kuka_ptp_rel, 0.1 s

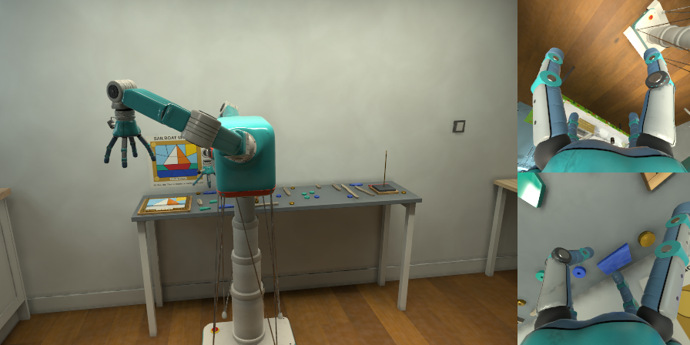R joints 12 107 -71 104 99 -30 82, 185 -623 72, -1 -1 -100, 12 -99 1, 41, tips 0 -28 123, 96 0 108, 0 27 124, -93 0 111. L joints 92 92 -62 99 -68 110 -57, 389 428 485, 0 0 -100, 0 -100 0, 126, tips 0 73 123, 73 0 123, 0 -73 123, -73 0 123. Torso joints 550. Base. Camera 94 1608 738, -10 -96 -26, -99 11 -2

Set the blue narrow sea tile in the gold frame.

R: PTP_REL {A1 -0.03, A2 -0.06, A3 -0.03, A4 -0.15, A5 0.11, A6 0.07, A7 0.19}
R: GRIP(41.8)
R: SET_ring({ring_x -1.0, ring_y 0.0, ring_z -0.9})
